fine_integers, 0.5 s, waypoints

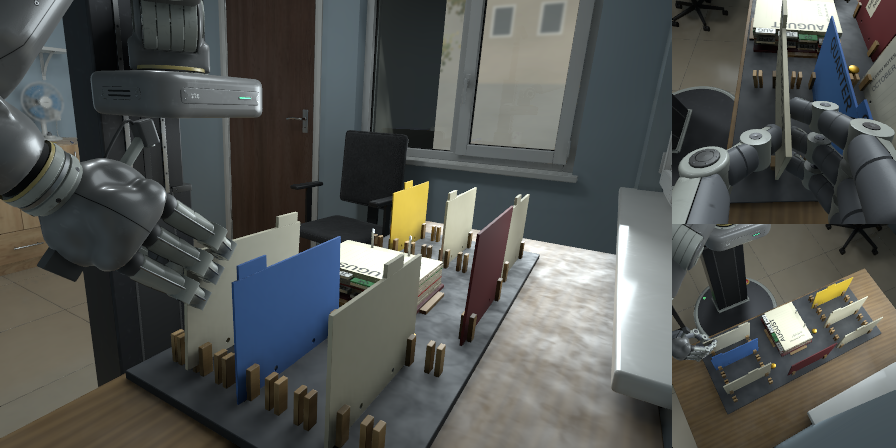R 440 -266 152, 5 76 -64, 100 -4 3, 0, tips 0 -12 175, 30 11 178, 0 10 178, -30 10 177. Base. Camera 827 -574 342, -52 81 -27, 84 55 4
43980,-26557,15165,-17414,-16937,-8408,0,0,-1159,17547,3034,1096,17778,0,1045,17795,-3034,1010,17719,0,0,0

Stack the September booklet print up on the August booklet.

43829,-25556,19213,-17644,-15915,-8557,0,0,1532,16025,3034,-364,17167,0,-478,17139,-3034,-289,17208,-1,0,0
